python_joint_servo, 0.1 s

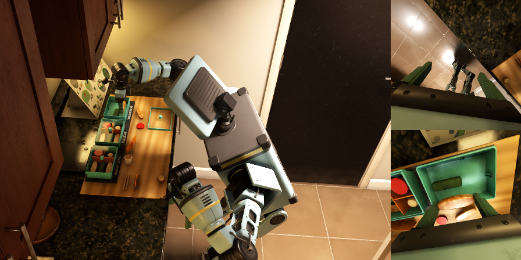R joints 123 68 -83 87 -89 102 32, 514 -477 78, 0 0 -100, -21 -98 0, 80. L joints 144 69 -77 125 120 -113 83, 343 318 208, 0 0 -100, 35 -94 0, 110. Torso joints 392. Base. Camera 518 1207 1446, -17 -72 -67, -98 18 6
right.servo_j([2.144, 1.178, -1.453, 1.514, -1.551, 1.773, 0.551])
right.gripper.move(0.080)
left.servo_j([2.510, 1.205, -1.348, 2.178, 2.102, -1.981, 1.457])
left.gripper.move(0.110)
torso.move(0.392)
base.move(0.000, 0.000, 0.000)

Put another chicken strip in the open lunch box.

right.servo_j([2.138, 1.180, -1.454, 1.517, -1.552, 1.765, 0.549])
right.gripper.move(0.079)
